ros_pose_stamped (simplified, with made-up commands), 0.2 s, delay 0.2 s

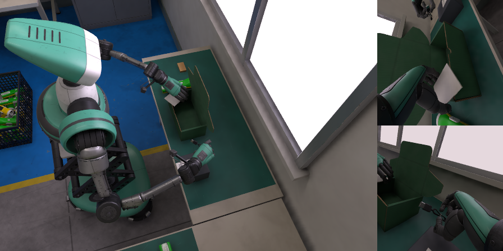R 495 -260 122, 30 51 -81, 83 28 48, 7, tips 17 30 106, 18 60 108, 6 44 66, -10 42 59, -22 40 54. L 491 86 102, 45 21 -87, -43 90 0, 70, tips 15 -2 125, 21 -87 126, 4 -87 126, -12 -85 121, -27 -81 109. Base. Camera 180 -801 1323, 21 48 -85, 94 -34 4
right_pose: {position: {x: 0.4955, y: -0.2599, z: 0.1219}, orientation: {x: -0.516, y: -0.799, z: -0.308, w: 0.014}}
right_gripper: {position: 0.0065}
right_thumb: {thumb_x: 0.0167, thumb_y: 0.0304, thumb_z: 0.1064}
right_index: {index_x: 0.0181, index_y: 0.0597, index_z: 0.1078}
right_middle: {middle_x: 0.0063, middle_y: 0.0441, middle_z: 0.0662}
right_ring: {ring_x: -0.0097, ring_y: 0.0422, ring_z: 0.0592}
right_little: {little_x: -0.0217, little_y: 0.0403, little_z: 0.0537}
left_pose: {position: {x: 0.4906, y: 0.0859, z: 0.1018}, orientation: {x: -0.214, y: 0.942, z: 0.056, w: 0.251}}
left_gripper: {position: 0.0705}
left_thumb: {thumb_x: 0.0152, thumb_y: -0.0016, thumb_z: 0.1248}
left_index: {index_x: 0.0213, index_y: -0.0868, index_z: 0.1258}
left_middle: {middle_x: 0.0039, middle_y: -0.0874, middle_z: 0.1257}
left_ring: {ring_x: -0.0123, ring_y: -0.0846, ring_z: 0.1214}
left_little: {little_x: -0.0272, little_y: -0.0810, little_z: 0.1094}
base: {forward: 0.0000, left: 0.0000, turn_left: 0.000}

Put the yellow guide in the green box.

right_gripper: {position: 0.0040}
right_thumb: {thumb_x: 0.0166, thumb_y: 0.0314, thumb_z: 0.1055}
right_index: {index_x: 0.0190, index_y: 0.0565, index_z: 0.1061}
right_middle: {middle_x: 0.0063, middle_y: 0.0441, middle_z: 0.0664}
right_little: {little_x: -0.0209, little_y: 0.0406, little_z: 0.0529}
left_pose: {position: {x: 0.4908, y: 0.0858, z: 0.1085}, orientation: {x: -0.215, y: 0.942, z: 0.056, w: 0.251}}
left_gripper: {position: 0.0713}
left_thumb: {thumb_x: 0.0151, thumb_y: 0.0002, thumb_z: 0.1248}
left_index: {index_x: 0.0213, index_y: -0.0821, index_z: 0.1258}
left_middle: {middle_x: 0.0039, middle_y: -0.0884, middle_z: 0.1257}
left_ring: {ring_x: -0.0123, ring_y: -0.0766, ring_z: 0.1214}
left_little: {little_x: -0.0274, little_y: -0.0748, little_z: 0.1094}
base: {forward: 0.0000, left: 0.0001, turn_left: 0.000}
